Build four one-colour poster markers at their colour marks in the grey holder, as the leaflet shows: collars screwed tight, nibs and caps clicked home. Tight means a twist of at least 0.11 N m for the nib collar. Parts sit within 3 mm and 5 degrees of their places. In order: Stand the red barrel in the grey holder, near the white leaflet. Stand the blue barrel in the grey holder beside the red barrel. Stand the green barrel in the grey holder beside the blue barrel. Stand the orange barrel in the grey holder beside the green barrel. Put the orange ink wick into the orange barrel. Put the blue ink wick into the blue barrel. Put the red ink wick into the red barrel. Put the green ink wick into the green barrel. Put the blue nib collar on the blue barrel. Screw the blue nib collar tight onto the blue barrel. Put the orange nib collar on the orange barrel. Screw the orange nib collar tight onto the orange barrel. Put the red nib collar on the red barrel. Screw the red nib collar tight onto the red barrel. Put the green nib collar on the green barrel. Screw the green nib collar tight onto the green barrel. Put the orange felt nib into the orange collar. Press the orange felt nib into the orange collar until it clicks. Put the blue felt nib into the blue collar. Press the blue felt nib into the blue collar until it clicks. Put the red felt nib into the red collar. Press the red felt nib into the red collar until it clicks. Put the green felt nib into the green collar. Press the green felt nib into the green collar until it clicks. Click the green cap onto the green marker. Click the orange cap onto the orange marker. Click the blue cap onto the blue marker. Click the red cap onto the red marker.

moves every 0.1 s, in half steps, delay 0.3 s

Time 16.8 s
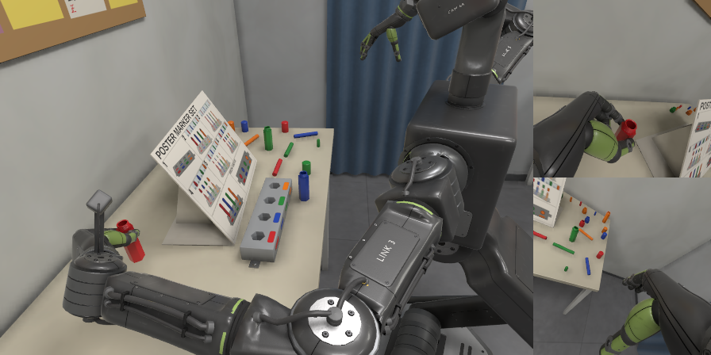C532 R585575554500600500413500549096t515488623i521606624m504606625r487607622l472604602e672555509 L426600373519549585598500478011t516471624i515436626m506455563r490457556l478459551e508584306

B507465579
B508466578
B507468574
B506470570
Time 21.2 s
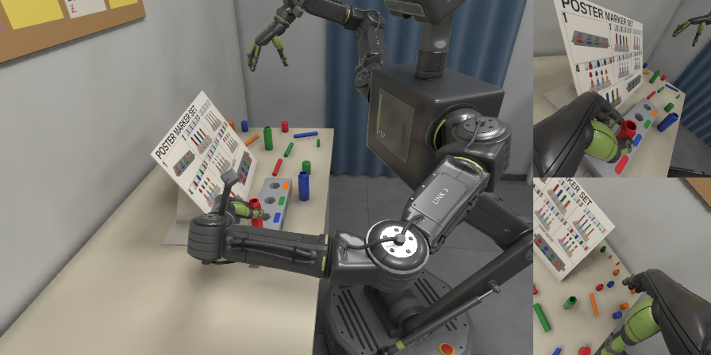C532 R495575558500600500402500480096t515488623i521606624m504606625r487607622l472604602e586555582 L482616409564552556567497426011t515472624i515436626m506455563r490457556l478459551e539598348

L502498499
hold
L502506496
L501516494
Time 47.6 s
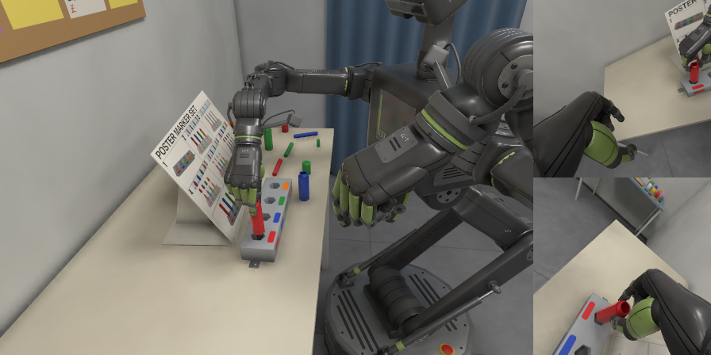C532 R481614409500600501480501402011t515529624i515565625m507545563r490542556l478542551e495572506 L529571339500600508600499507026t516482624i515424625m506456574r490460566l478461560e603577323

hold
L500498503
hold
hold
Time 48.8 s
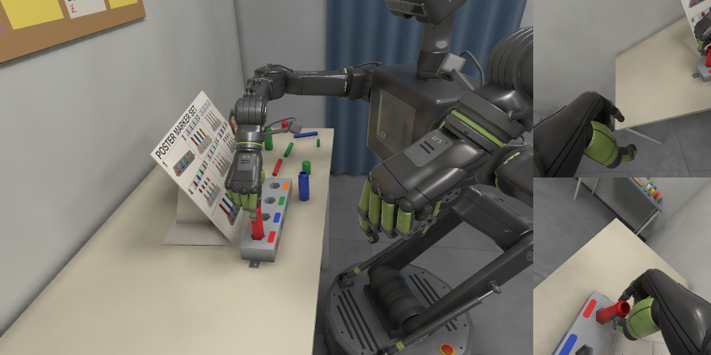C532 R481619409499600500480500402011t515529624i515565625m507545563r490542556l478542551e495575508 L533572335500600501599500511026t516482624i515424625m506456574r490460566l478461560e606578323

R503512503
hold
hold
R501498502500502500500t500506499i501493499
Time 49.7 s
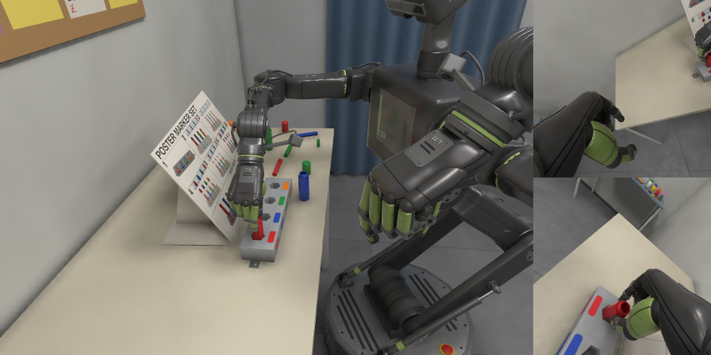C532 R481626409499600500480500402013t515528624i515566626m507545563r490542556l478542551e495579508 L533572335500600501599500511026t516482624i515424625m506456574r490460566l478461560e606578323

R511438517500488500500t500493500i500506500m500498507r500499506l501498505
R520444530500476500500m499499507r500499504l501499503
R528462547500470500500m499500506l501498506
R536474559500466500500r500500502
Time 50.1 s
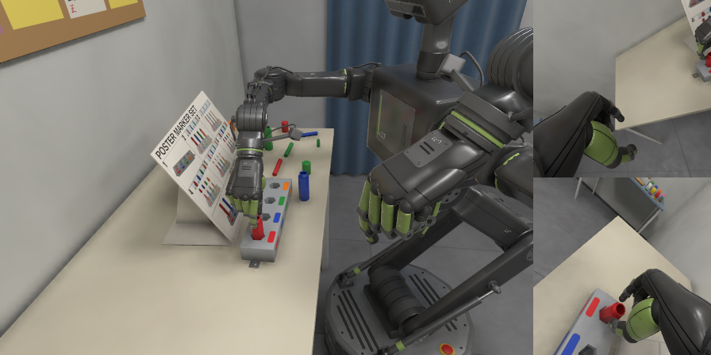C532 R481621410499600500481500402019t515524624i515571626m507544565r490541558l478541551e495576508 L533572335500600501599500511026t516482624i515424625m506456574r490460566l478461560e606578323

R540484566500462500500m500500502r500500502l500499504
R541490568500462500500r500500502
R542494566502462499500m500500501r500500502e506512547
R542496566502462499500r500500502e507510543
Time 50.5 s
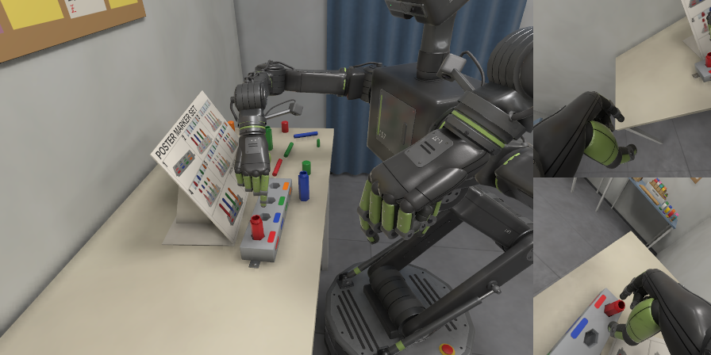C532 R487612418499600500502500400026t515519624i515576626m506543573r490540562l479539557e495575516 L533572335500600501599500511026t516482624i515424625m506456574r490460566l478461560e606578323

R541500565502462499500r500500502e508514540
R542504566502462499500e509516542
R542504566502462499500
R542508566502464499500
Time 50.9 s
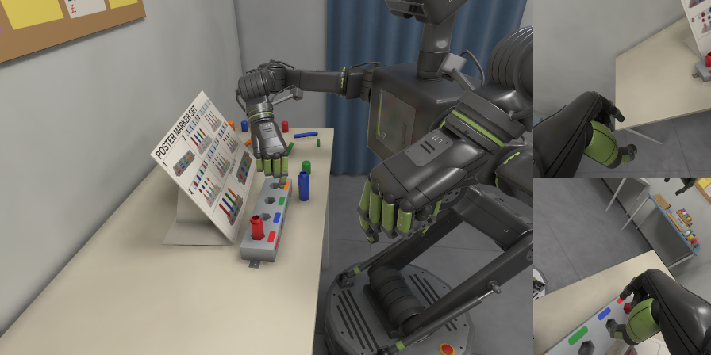C532 R496610432499600499530500405026t515518624i515576626m506543574r490540565l478539559e497577527 L533572335500600501599500511026t516482624i515424625m506456574r490460566l478461560e606578323

R542510566502462499500
R538512562502464499500
R531516552502470499500
R523516540502476499500
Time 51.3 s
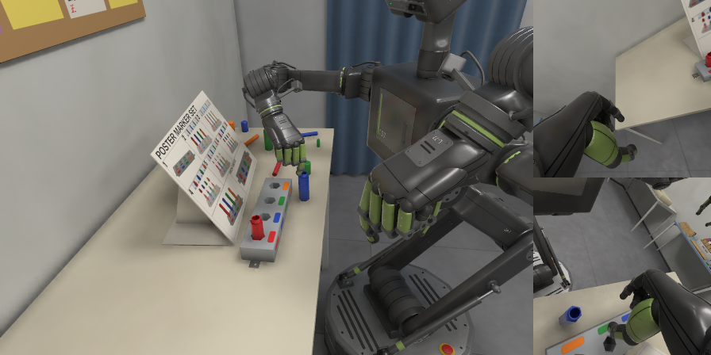C532 R506611446499600499556500417026t515518624i515576626m506543574r490540566l478539559e499581536 L533572335500600501599500511026t516482624i515424625m506456574r490460566l478461560e607578323

R512510521
R505504506502496499500
R501500502
hold
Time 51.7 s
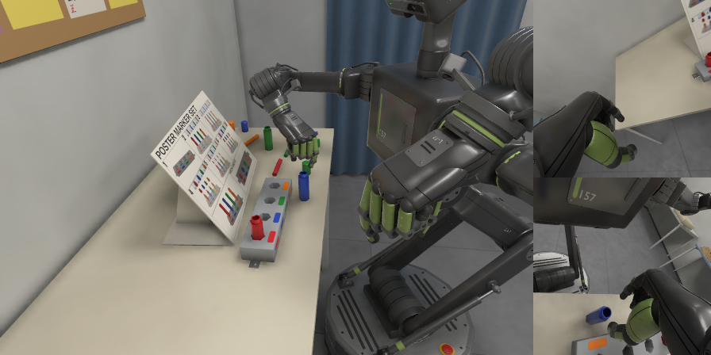C532 R513615457499600499573500432026t515518624i515576626m506543574r490540566l478539559e502585542 L533572335500600501599500511026t516482624i515424625m506456574r490460566l478461560e607578323

R500502503
R498516501
R497534500t500505500i500494500
R499544498
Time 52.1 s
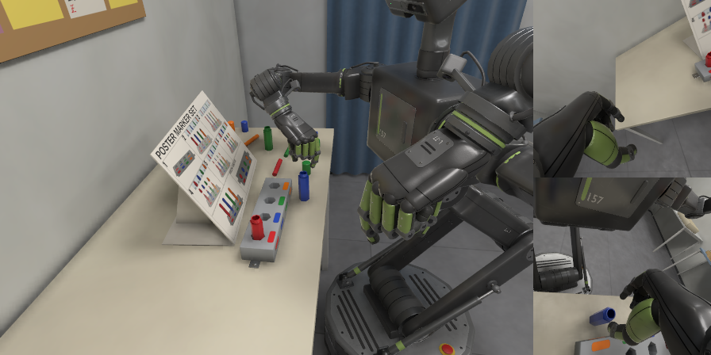C532 R514615457500600500575500433026t515518624i515576626m506543574r490540566l478539559e502585542 L533572334500600501599500511026t516482624i515424625m506456574r490460566l478461560e607578323

R500546500t500505500i500494500e504516507
R500538503t500504500i500494500
R500526503t500504500i500494500
R501514502t500504500i500494500
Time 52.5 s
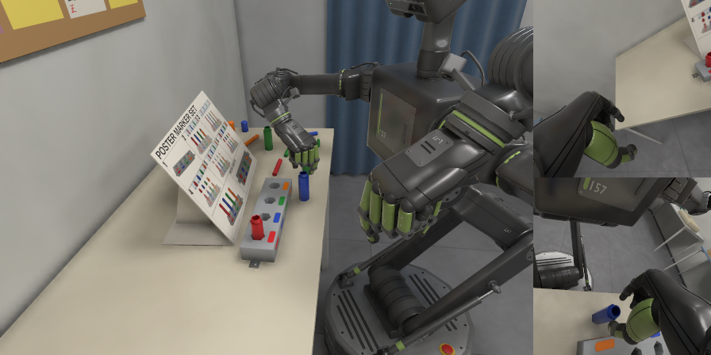C532 R513622457500600500575500433021t515521624i515572626m506543574r490540566l478539559e502589542 L533572335500600501599500511026t516482624i515424625m506456574r490460566l478461560e607578323

R501504502t499504500i500493500
Rt499504500i500495500
Rt500504499i501494498
Rt501509498i501490497m500500498r500500498l501501498
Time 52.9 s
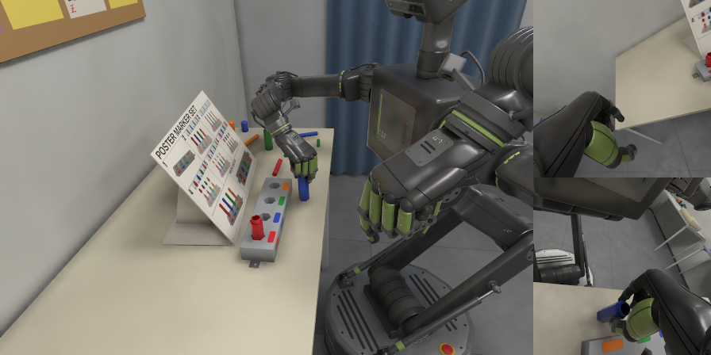C532 R513628457500600500575500433014t515526624i515566626m506543574r490540566l478539559e503591543 L533572335500600501599500511026t516482624i515424625m506456574r490460566l478461560e606578323

R500496503t502513496i502486495m500500497r500500497
R501482502i502488496l501501497
R500464500t501515496i502486496m500500497r500500497
R492446491m500500497r500500497l500500498
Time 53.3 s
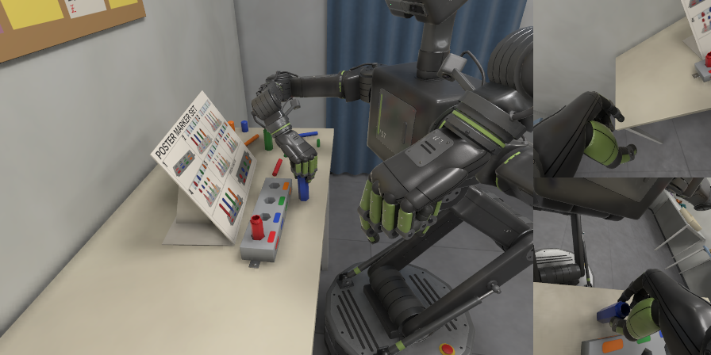C532 R513628457500600500575500433012t515526625i515563626m506543574r490540566l479539559e503591543 L533572335500600501599500511026t516482624i515424625m506456574r490460566l478461560e606578323

R479436478t501514497m500500497l500500498
R461440457m500500497r500500497l500500498
R446454441
R437470430m500500497r500501497l500501498e479476421 Le500502500
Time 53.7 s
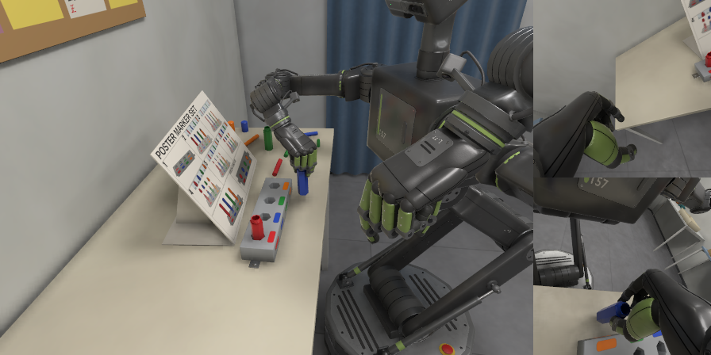C532 R512621456500600500575500433011t515527624i515563626m506544570r490540562l479540556e502588541 L533572335500600501599500511026t516482624i515424625m506456574r490460566l478461560e606578323

R434484427498502501500e482482416
R433496426m500500497r500501498l500501498e488488414
R437506430e493492417
R449516446
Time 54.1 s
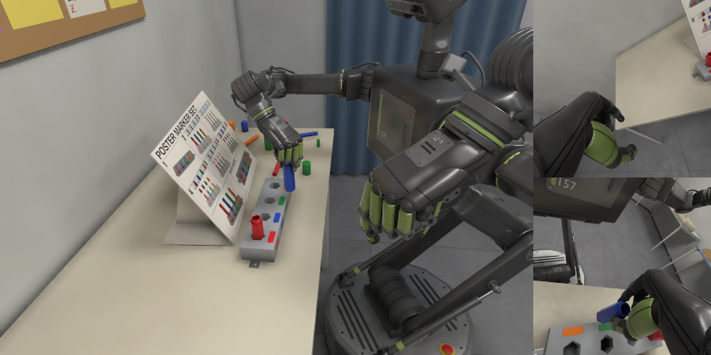C532 R501611444500600500575500433011t515527624i515563626m506544567r490540559l479540554e497582527 L533572334500600501599500511026t516482624i515424625m506456574r490460566l478461560e606578323

R465518461498500501500m500501498r499501499l500501499
R482514481
hold
Rr500502499
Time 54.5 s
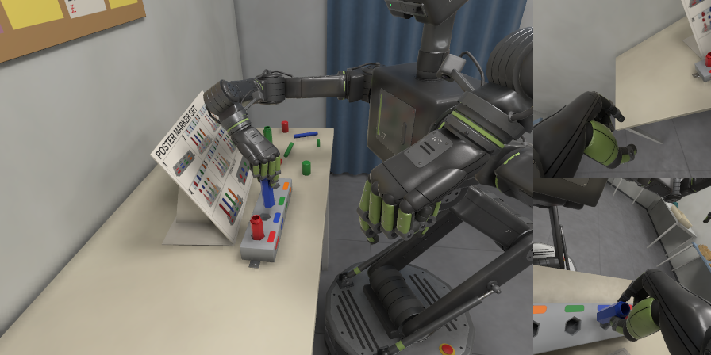C532 R487612429500600500574500433011t515527624i515563626m506544564r490541557l478541552e495581509 L533572334500600501599500511026t516482624i515424625m506456574r490460566l478461560e606578323

hold
R501500502
R504508499503498503500
R506514498505498503500
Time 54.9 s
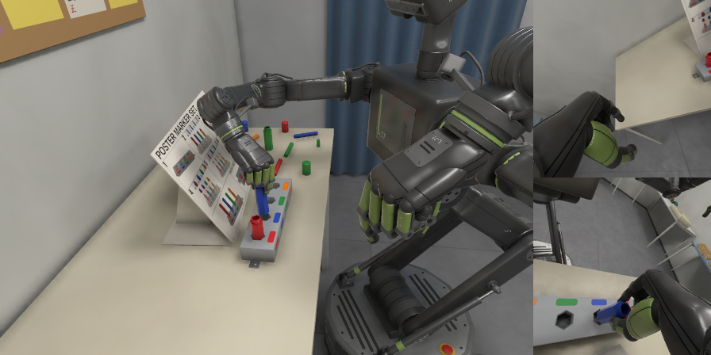C532 R484614427500600499574500433012t515527624i515563626m506545562r490543556l478542551e495582506 L533572335500600501599500511026t516482624i515424625m506456574r490460566l478461560e606578323

R504514499504498502500
R503512500
R501512502
R501516502
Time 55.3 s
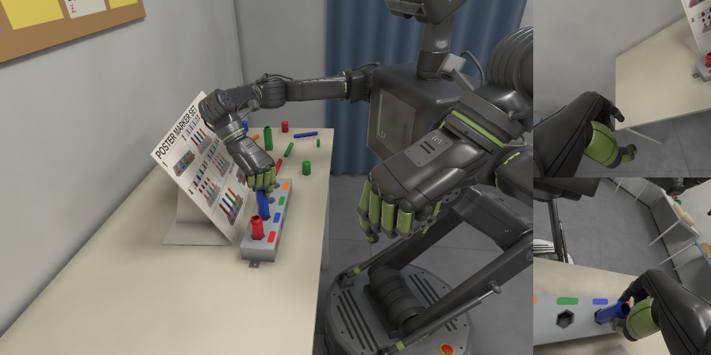C532 R485616427498600501575502433012t515527624i515563626m506545562r490543556l478542551e495582505 L533572335500600501599500511026t516482624i515424625m506456574r490460566l478461560e606578323

R501526502
R501534502
R501530502
R503520503
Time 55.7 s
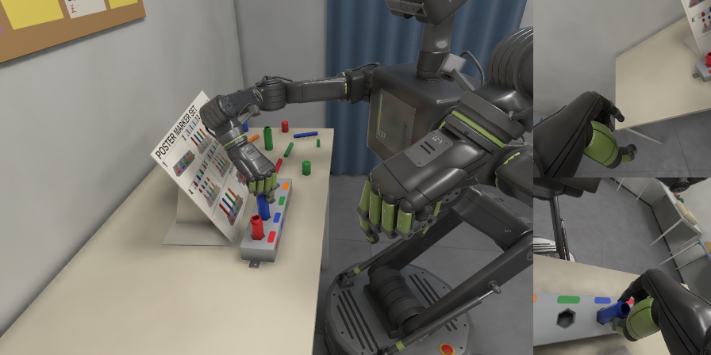C532 R485621426498600502575503434012t515527624i515563626m506545562r490543556l478542551e495585505 L533572335500600501599500511026t516482624i515424625m506456574r490460566l478461560e606578323

R503508503
hold
hold
Rt501507498i501493498
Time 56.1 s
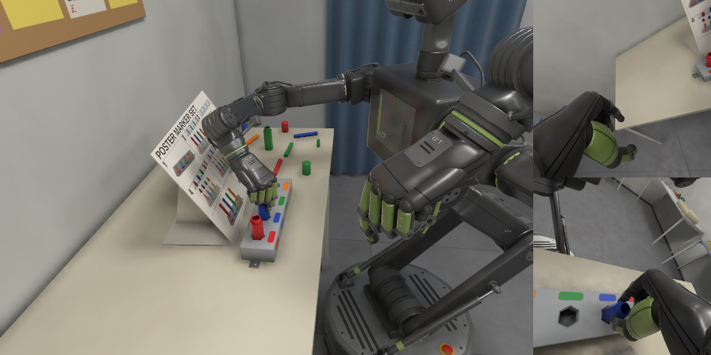C532 R485627426498600502575503434012t515527624i515563626m506545562r490543556l478542551e495588505 L533572335500600501599500511026t516482624i515424625m506456574r490460566l478461560e606578323

R501498502500502500500t500501500i500499500
Rt500498500i500502500
R500494503500498500500t500496500i500504500
R500470503t500492500i500510500m500500502r500499502l500499501e499474496
R502446506500500500500t500499500i500503500l500500503e498464501
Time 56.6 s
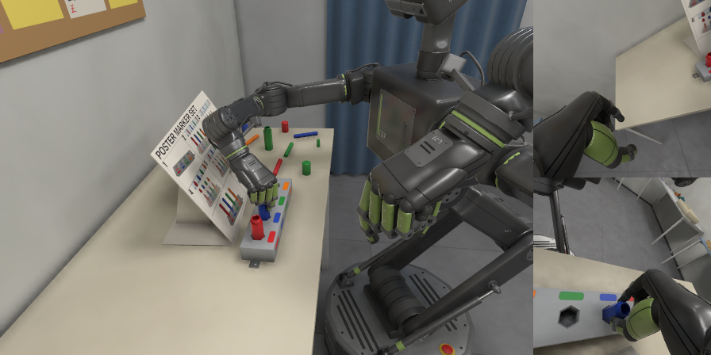C532 R485627426498600502575503433013t515526624i515563626m506545562r490543556l478542551e495588505 L533572335500600501599500511026t516482624i515424625m506456574r490460566l478461560e606578323

R503440534501508502500t500494500i500508500m500498507r500498506l501498505
R503446566500514500500t500498500m500498508r500499504l501497504
R502462592500518500500m500499508l501498504
R500476607500518500500m500501505r500500502l500500503
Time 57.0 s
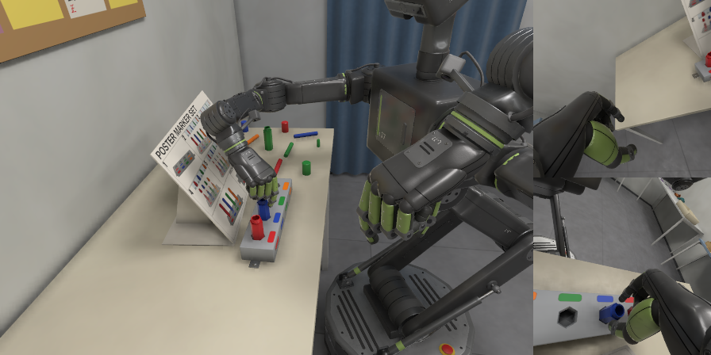C532 R485621427498600502575503434023t515520625i515571626m506545564r490542557l478542552e495583505 L533572334500600501599500511026t516482624i515424625m506456574r490460566l478461560e606578323

R501486611499520498500m500501503e521500610
R503490612499520498500r500500502l500500502e532500614
R503492612500520500500r500500502e540500607
R503494610500520500500r500500502e546504599
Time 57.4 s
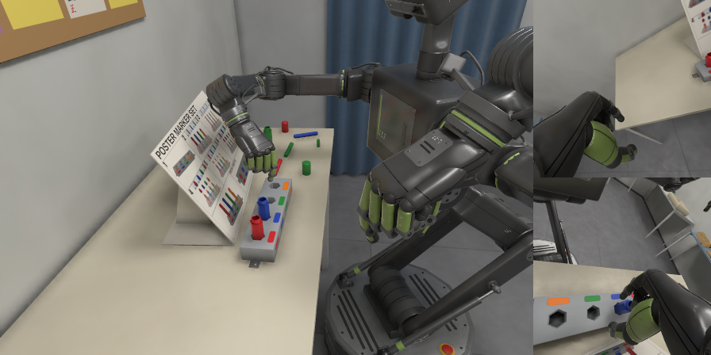C532 R486612448498600502565503424026t515518625i515576626m506543573r490541562l478540558e498581531 L533572335500600501599500511026t516482624i515424625m506456574r490460566l478461560e606578323

R501496611500520500500e554506596
R500498612500520500500r500499501e560502588
R501498611499520498500r500499501
R503498612500520497500
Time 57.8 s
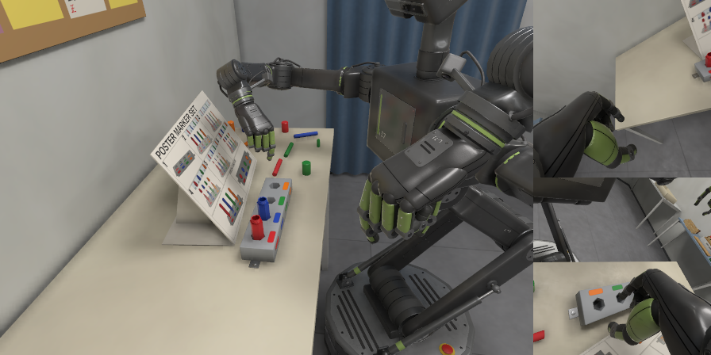C532 R487611472498600502552502415027t515518625i515576626m506544574r490541564l478539559e509582554 L533572335500600501599500511026t516482624i515424625m506456574r490460566l478461560e606578323

R501500611502520499500r500500501
R501504611500520500500
R501504611500520500500
R501506611500520500500
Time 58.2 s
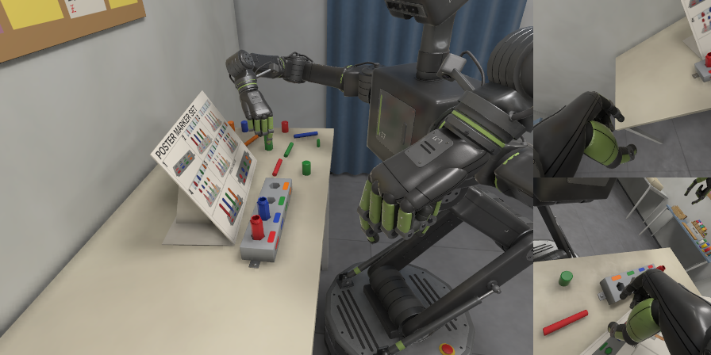C532 R487610493499600501540502408027t515518625i515576626m506544574r490540565l478539559e520583567 L533572335500600501599500511026t516482624i515424625m506456574r490460566l478461560e606578323

R500508609500520500500
R500510607500518500500
R499512589500516500500
R498514567502512499500
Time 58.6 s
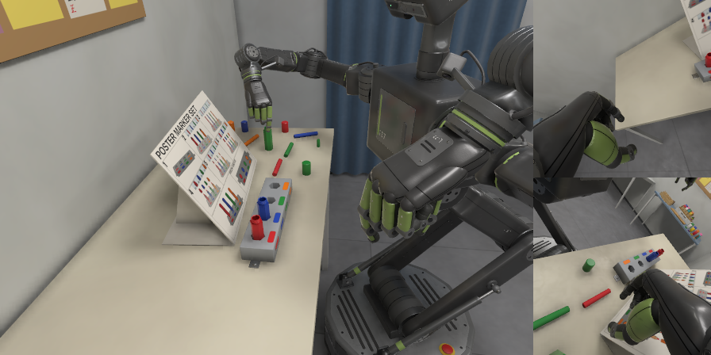C532 R488612518499600501525501403027t515518625i515576626m506544574r490541566l478539559e537583579 L533572335500600501599500511026t516482624i515424625m506456574r490460566l478461560e606578323

R500508537502508499500
R499502511
hold
hold
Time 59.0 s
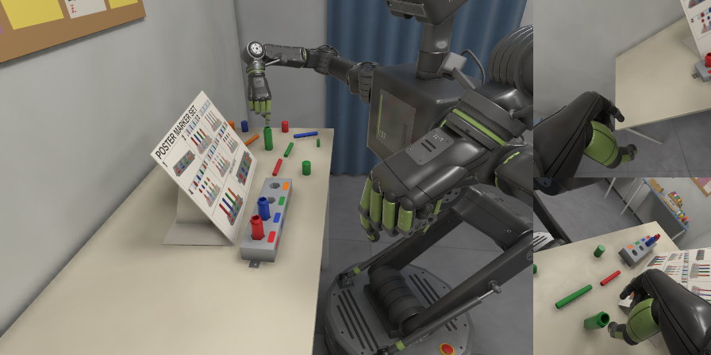C532 R489615539499600501512501401027t515518625i515576626m506544574r490541566l478539559e550582585 L533572335500600501599500511026t516482624i515424625m506456574r490460566l478461560e606578323

hold
hold
R500500497
hold
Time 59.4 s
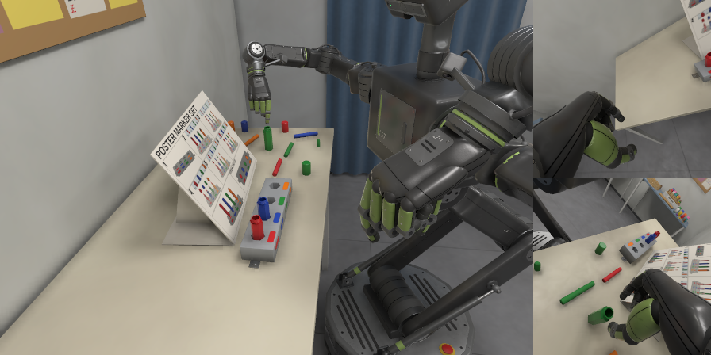C532 R489615539499600501511501401027t515518625i515576626m506544574r490541566l478539559e550582585 L533572335500600501599500511026t516482624i515424625m506456574r490460566l478461560e606578323

R499500498
hold
hold
hold
R501518502497500500500
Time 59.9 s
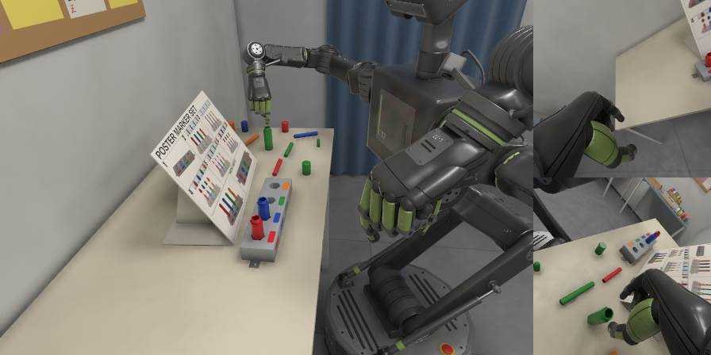C532 R489615539499600501512501401027t515518625i515576626m506544574r490541566l478539559e550583585 L533572335500600501599500511026t516482624i515424625m506456574r490460566l478461560e606578323

R502536506t500506500i500493500
R502546506499502498500
R500548503i500493500
R499540498t500505500i500493500
R499528498498500501500t500505500i500493500
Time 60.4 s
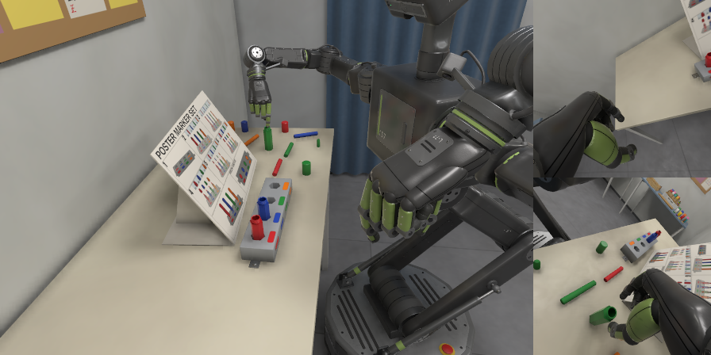C532 R489619539499600500512500401025t515519625i515575626m506544574r490541566l478539559e551583585 L533572335500600501599500511026t516482624i515424625m506456574r490460566l478461560e606578323

R500514500t500505500i500492500
R500504500t500505500
Rt500505499i501493498
Rt501510497i502488496m500500497r500500497l501500498
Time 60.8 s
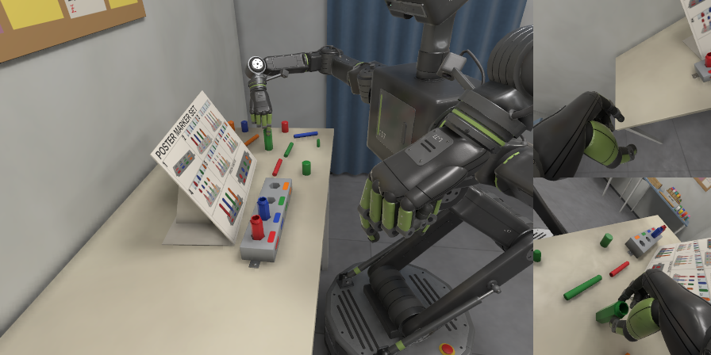C532 R489628540500600500511500401014t515526625i515565626m506544574r490541566l478539559e552583585 L533572335500600501599500511026t516482624i515424625m506456574r490460566l478461560e606578323

Rt502514496i503484495
R498498501i502486495m500500497r500500497l501501497
R498482501m500500497r500500497
R499464496t501514496m500500497r500500497l501500498
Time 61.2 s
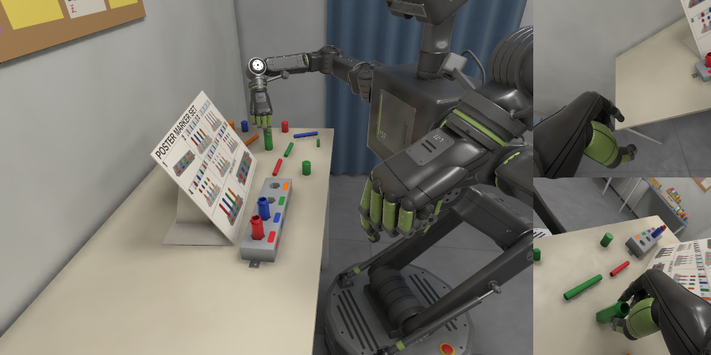C532 R489628540499600499511499401012t515527625i515563626m506544574r490541566l478539559e553583585 L533572335500600501599500511026t516482624i515424625m506456574r490460566l478461560e606578323

R501454470500504500500i502487496m500500497r500500497l500500498
R502452443502506499500
R501462421502508499500m500500497r500500497l500500498
R502472402500510500500e464498488
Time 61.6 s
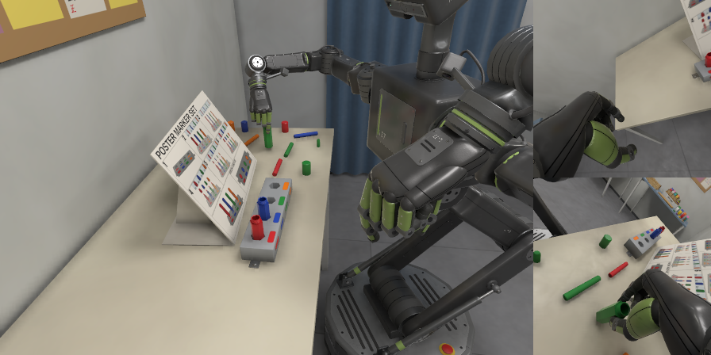C532 R489625539499600499511499401012t515527625i515563626m507544569r490540562l479540556e552583585 L533572335500600501599500511026t516482624i515424625m506456574r490460566l478461560e606578323

R502478397498510501500m500500497r500501497l500501498e457496483
R502482397498510501500e451498479 Le506498501
R501488395500510500500m500500497l500501498e444500474 Le500502500
R502488397500510500500
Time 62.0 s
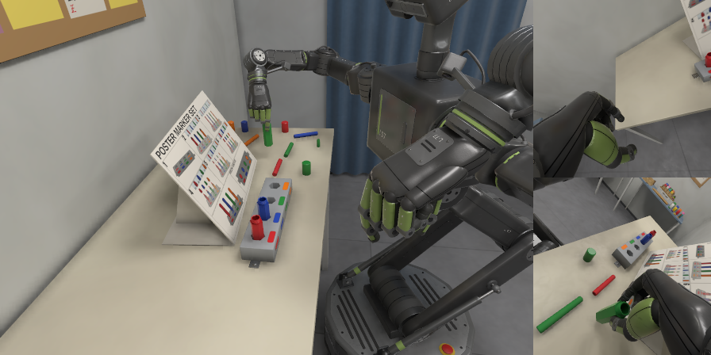C532 R489617523500600500505500400012t515527624i515563626m507544566r490540559l479540553e546583583 L533572335500600501599500511026t516482624i515424625m506456574r490460566l478461560e606578323

R502488397497510500500m500501498r499501499l500501499
R502492394497510500500
R501494395498512501500e434492449 Le500502500
R502494397498512501500e437490443
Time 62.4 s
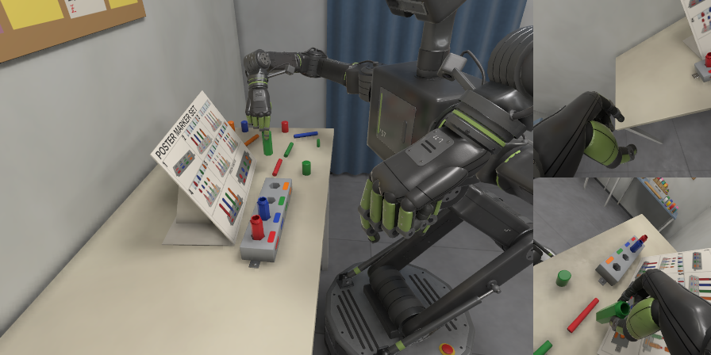C532 R489613497500600500496500400012t515527624i515563626m507544563r490541557l478541551e530583575 L533572335500600501599500511026t516482624i515424625m506456574r490460566l478461560e607578323

R504496395498510501500e436492436
R502498397500510500500e438490429
R501502398499510498500e443486422
R502506399497510500500
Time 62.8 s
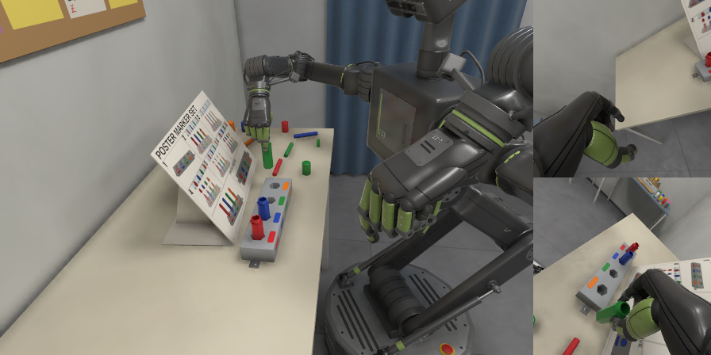C532 R488612476500600500489500401012t515527624i515563626m507545562r490542556l478542551e519582566 L533572335500600501599500511026t516482624i515424625m506456574r490460566l478461560e606578323

R502508418498508501500
R503510438498506501500
R501506470498504501500
R501502494
